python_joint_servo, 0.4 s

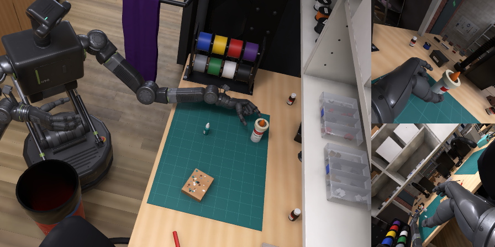R joints 62 30 -17 130 -121 59 -82, 484 -36 1087, 3 100 -4, 100 -3 9, 88, tips 15 -5 124, 21 98 125, 4 98 125, -12 99 122, -28 99 105. L joints 67 23 44 54 -9 -32 63, 704 703 840, 94 6 -33, 7 -100 0, 53, tips 15 0 124, 15 -93 125, 6 -43 74, -10 -40 66, -21 -39 60. Torso joints 134. Camera 1301 -210 2030, -47 41 -78, 54 83 11
right.servo_j([1.083, 0.523, -0.300, 2.271, -2.107, 1.022, -1.435])
right.gripper.move(0.088)
right.move_thumb(0.015, -0.005, 0.124)
right.move_index(0.021, 0.098, 0.125)
right.move_middle(0.004, 0.098, 0.125)
right.move_ring(-0.012, 0.099, 0.122)
right.move_little(-0.028, 0.099, 0.105)
left.servo_j([1.177, 0.393, 0.774, 0.935, -0.156, -0.553, 1.092])
left.gripper.move(0.053)
left.move_thumb(0.015, 0.000, 0.124)
left.move_index(0.015, -0.093, 0.125)
left.move_middle(0.006, -0.043, 0.074)
left.move_ring(-0.010, -0.040, 0.066)
left.move_little(-0.021, -0.039, 0.060)
torso.move(0.134)

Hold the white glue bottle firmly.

right.move_little(-0.028, 0.099, 0.106)
left.servo_j([1.345, 0.448, 0.795, 0.570, -0.354, -0.334, 1.198])
left.gripper.move(0.043)
left.move_thumb(0.015, -0.008, 0.124)
left.move_index(0.015, -0.086, 0.125)
left.move_middle(0.006, -0.043, 0.075)
left.move_ring(-0.011, -0.040, 0.066)
left.move_little(-0.021, -0.038, 0.060)
